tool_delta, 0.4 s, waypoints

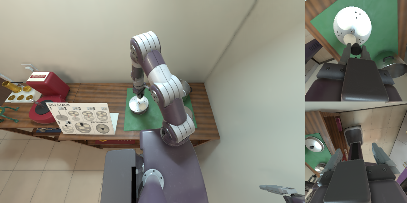R 403 481 -128, 0 100 0, 9 0 -100, 94. L -89 704 450, 0 100 0, 56 0 83, 32. Base. Head 85 60. Camera 916, 0 87 49, 100 0 0

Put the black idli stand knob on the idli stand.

R500500500 L518482523500500447468 B500500500
